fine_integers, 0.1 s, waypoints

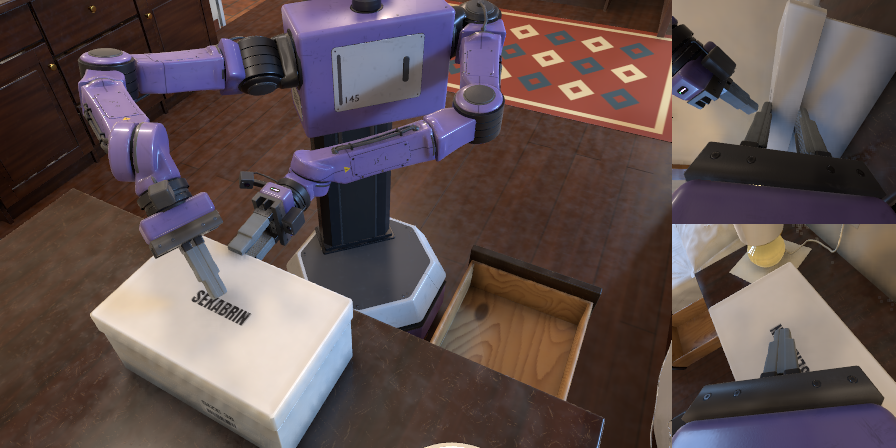R 614 -393 329, 68 27 -68, 37 -93 0, 0. L 507 -352 270, 70 -71 -8, -6 6 -100, 35. Camera 1093 -324 873, -70 15 -70, 26 96 -5
61445,-39253,32914,-26979,-5237,-11754,0,50654,-35188,27041,-7602,18458,-16970,3464

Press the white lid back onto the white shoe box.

61455,-39215,29656,-26944,-5367,-11656,0,50679,-35201,24707,-7589,18484,-16973,2500
